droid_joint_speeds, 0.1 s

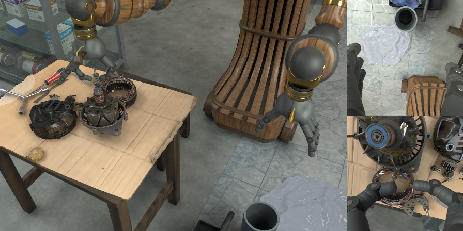R joints 41 11 70 12 -109 61, 666 -325 630, 5 5 -100, 43 -90 -2, 22, tips 0 -21 129, 23 102 129, 0 19 131, -23 102 129. L joints 26 0 88 0 -114 90, 579 237 577, 0 0 -100, 0 -100 0, 126, tips 0 76 145, 23 -74 147, 0 -74 147, -23 -74 147. Torso joints 497. Camera 1271 288 1242, -64 -37 -68, -48 88 -2

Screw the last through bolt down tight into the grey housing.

[-0.11, -0.08, 0.18, -0.14, -0.01, -0.91, 0.93, 0.000, 0.055, -0.019, 0.000, -0.030, 0.030, 0.000, -0.085, -0.040, 0.000, -0.024, 0.022, 0.00, 0.00, 0.01, 0.00, 0.00, 0.00, 0.00, 0.000, 0.000, 0.000, 0.000, 0.000, 0.000, 0.000, 0.000, 0.000, 0.000, 0.000, 0.000, 0.000]
